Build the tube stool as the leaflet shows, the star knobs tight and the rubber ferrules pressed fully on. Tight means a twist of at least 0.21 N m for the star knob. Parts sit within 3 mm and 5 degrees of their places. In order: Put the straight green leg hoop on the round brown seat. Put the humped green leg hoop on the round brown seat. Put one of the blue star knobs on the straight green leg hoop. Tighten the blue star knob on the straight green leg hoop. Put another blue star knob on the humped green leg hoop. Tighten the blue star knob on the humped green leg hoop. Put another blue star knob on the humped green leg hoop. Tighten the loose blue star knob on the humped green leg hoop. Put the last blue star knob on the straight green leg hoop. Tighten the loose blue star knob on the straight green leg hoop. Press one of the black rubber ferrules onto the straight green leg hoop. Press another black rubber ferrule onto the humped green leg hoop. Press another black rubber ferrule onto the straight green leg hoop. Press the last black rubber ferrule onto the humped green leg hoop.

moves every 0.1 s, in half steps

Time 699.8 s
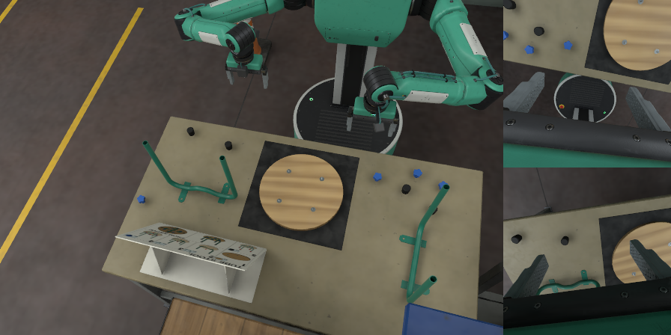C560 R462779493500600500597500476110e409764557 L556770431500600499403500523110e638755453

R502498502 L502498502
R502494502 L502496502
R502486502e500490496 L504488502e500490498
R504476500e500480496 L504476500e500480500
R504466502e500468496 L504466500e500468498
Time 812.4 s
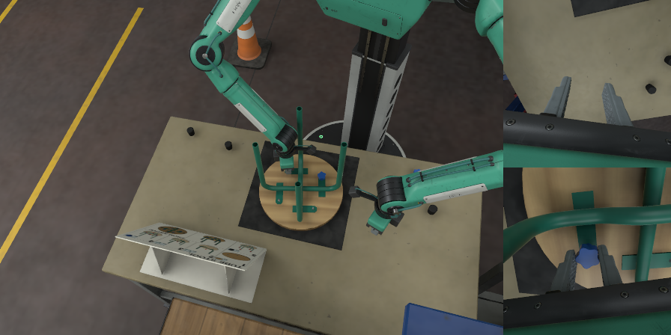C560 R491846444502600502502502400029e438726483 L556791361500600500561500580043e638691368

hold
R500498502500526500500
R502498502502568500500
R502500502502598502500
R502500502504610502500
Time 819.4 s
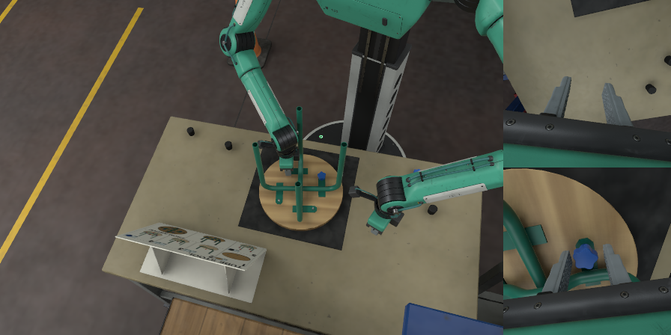C560 R491846444501600502507498600043e455753520 L556791361500600500561500580043e638691368

R500498502496452502500e476484480
R498498500494408501500
R496498500496386504500
R500498500495382506500
R502498502498382502500
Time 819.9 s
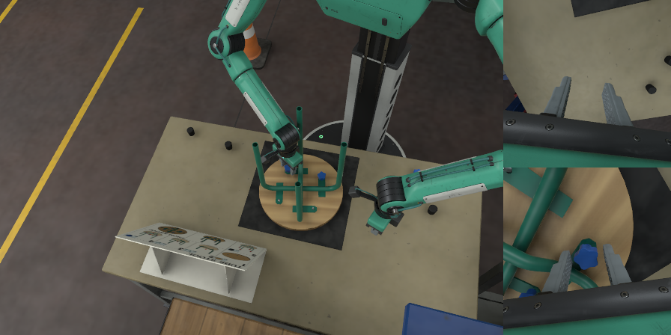C560 R491846444498600498427500568043e448747513 L556791361500600500561500580043e638691368

R500498502502382498500
R500498502504382496500
R500496502505382494500e474462441
R500496502502384496500
R500498500500384498500
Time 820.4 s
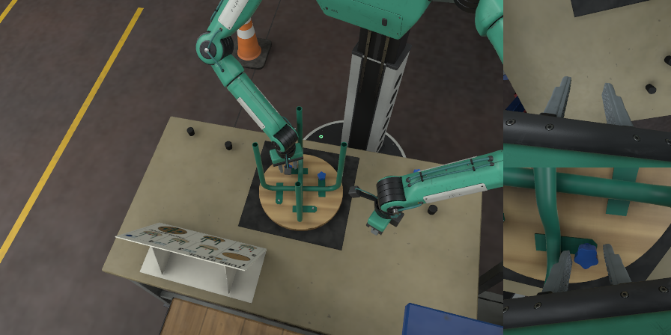C560 R491846444501600502405502468043e440738500 L556791361500600500561500580043e638691368

R502498502498382498500
R500498502498382496500e489462447
R500498504498384496500
R500498502498390498500
R500498504498418500500
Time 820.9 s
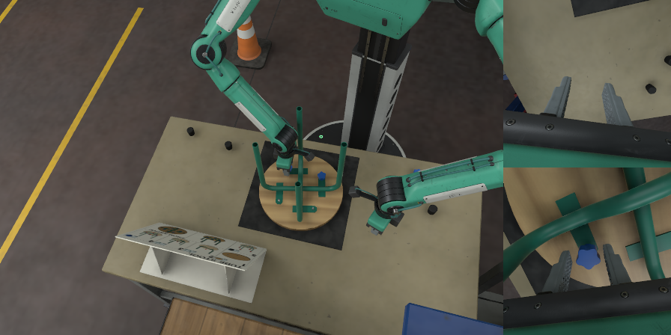C560 R491846444502600502480502402043e438729487 L556791361500600500561500580043e638691368

R500496502500452500476
R500498504500480498500
hold
R500498504500500500500
R500498504500508500500
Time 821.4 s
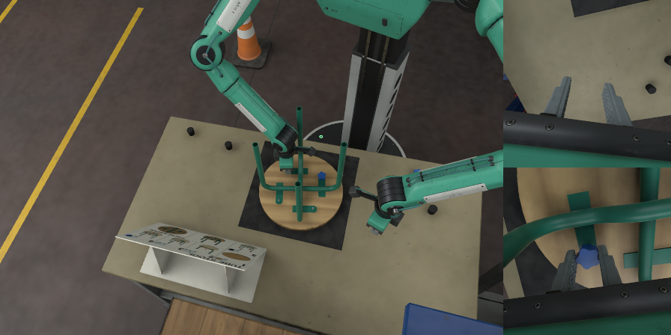C560 R491846444502600502494502400029e438727484 L556791361500600500561500580043e638691368

R500498502502550500500e502512516
R500500502502594502500
R502500502504616502500
R502500502504620502500
R502500502504620502500e514536542
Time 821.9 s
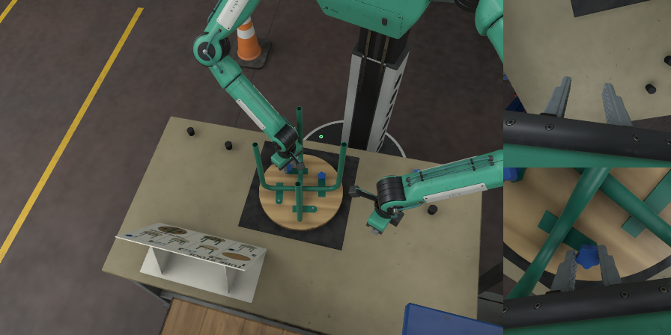C560 R491846444502600501418502443029e439734495 L556791361500600500561500580043e638691368

R502502502504620502500
R502502502502620502500
R502502502500622502500
R500502502498622504500e528536543
R500502502498620504500
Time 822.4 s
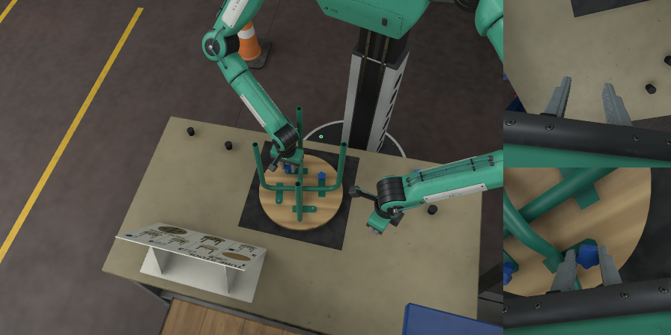C560 R491846444500600499412500548029e444744508 L556791361500600500561500580043e638691368

R500502502500620502500
R500502502502620500500
R502502502504620498500e541532532
R502502504506612497500
R502502504506572497500
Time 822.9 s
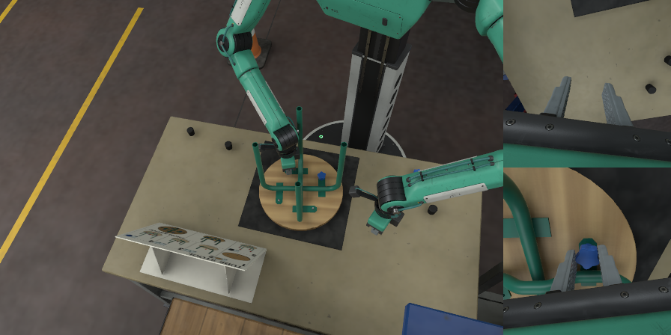C560 R490846443500600500491500600029e453752518 L556791361500600500561500580043e638691368

R502502504504526496500
hold
hold
R502502504502500498515
R502502504502500498514
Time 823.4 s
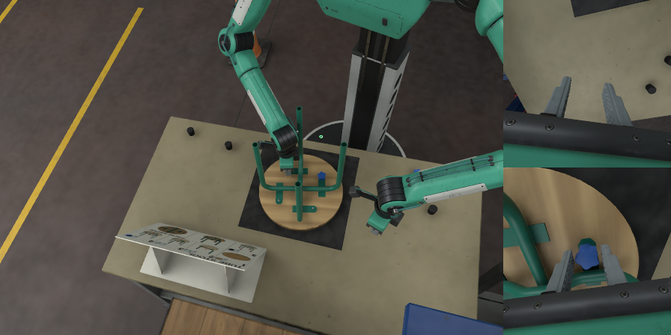C560 R490846444501600501503499600044e455753520 L556791361500600500561500580043e638691368

hold
hold
R502498502500472500500
R502498502498426502500
R500498500496394504500
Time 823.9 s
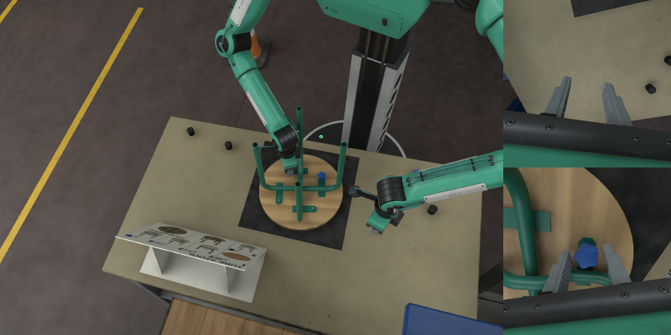C560 R491846444500600501468499595043e452751517 L556791361500600500561500580043e638691368

R498498502493384505500e460466460
R500498502496384502500
R500498504502384498500
R500498504504382496500
R500496502502382496500
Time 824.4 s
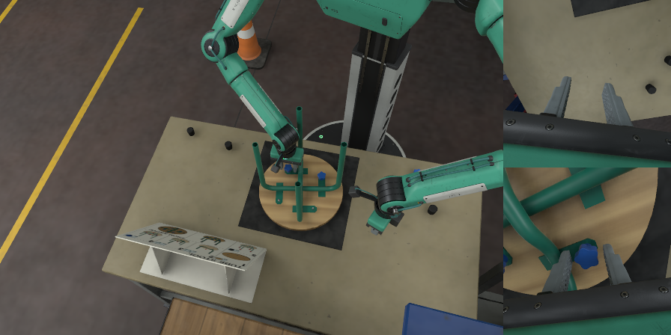C560 R491846444500600501401500517043e443743506 L556791361500600500561500580043e638691368

R500496502502382496500
R500498502500382496500e481462444
R500498500500384496500
R500498500498384498500
R500498502498382498500
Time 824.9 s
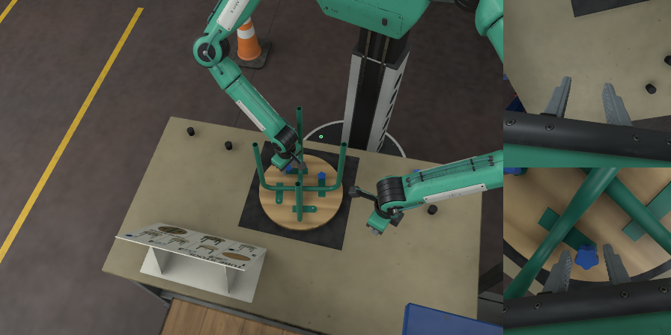C560 R491846444502600502430502428043e439733493 L556791361500600500561500580043e638691368

R500498502498382498500
R498496502498402498500e497468451
R500498502498436498500
R500498502500468498476
R500498502
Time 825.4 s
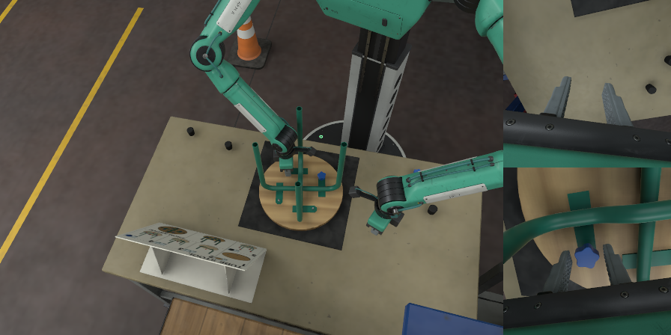C560 R490846444502600502498502400033e438727483 L556791361500600500561500580043e638691368

R500498502500498500500
hold
R502500502500524500500
R502500502502568502500
R502500502502598502500
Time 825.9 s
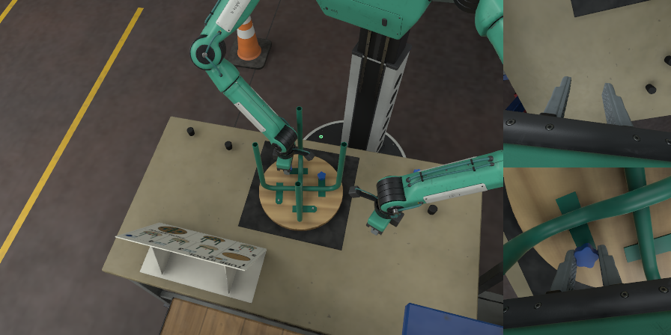C560 R490846444502600502476502403029e438729486 L556791361500600500561500580043e638691368

R502500502502608502500
R502502502504610502500e512532539
R502502502504612502500
R502502502504612500500
R502502502502610500500
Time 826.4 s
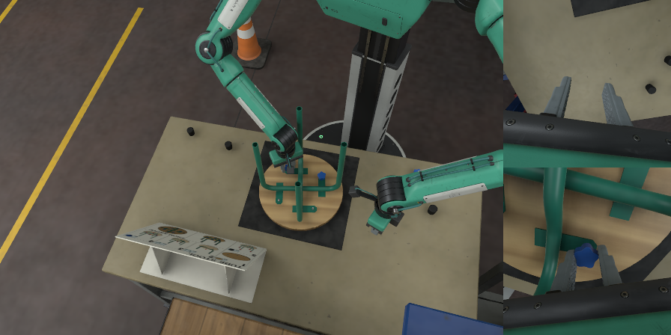C560 R490846444501600501403502477029e440737499 L556791361500600500561500580043e638691368

R502502502500610502500e520532538
R502502502498612504500
R502502502498610504500
R502502502498610504500
R500502502500610502500
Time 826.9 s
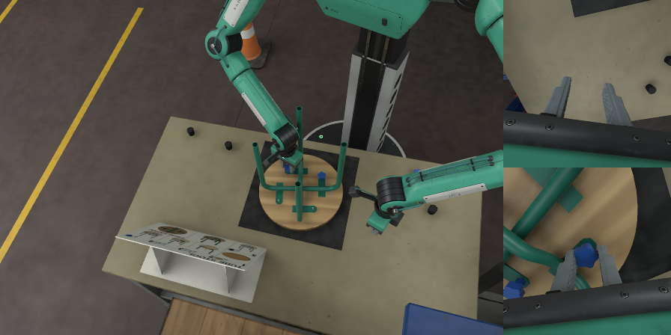C560 R490846444500600499421500561029e446746511 L556791361500600500561500580043e638691368

R502502502502612498500e535530532
R502502502504612496500
R502502502506610497500
R500502504506586497500
R500502504504544498500
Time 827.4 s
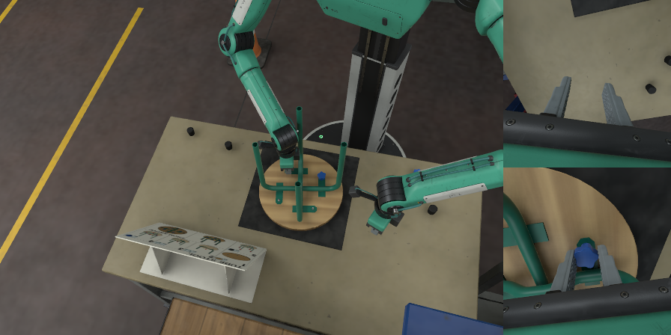C560 R491846444501600501507499600029e455753520 L556791361500600500561500580043e638691368

hold
hold
R500502504502502498514
hold
hold
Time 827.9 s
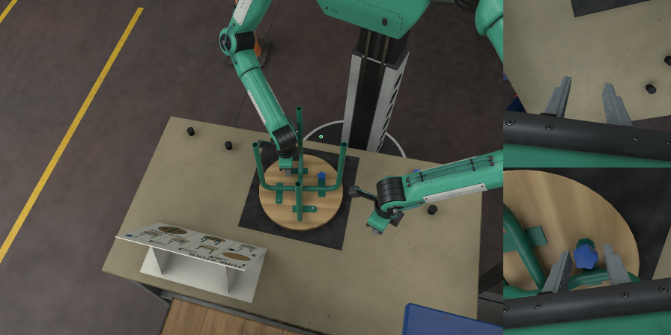C560 R491847444502600501509499600043e455753520 L556791361500600500561500580043e638691368

hold
R500498502500492502500
R500498502498452502500
R498498500496408502500
R496498500496386504500e458468458
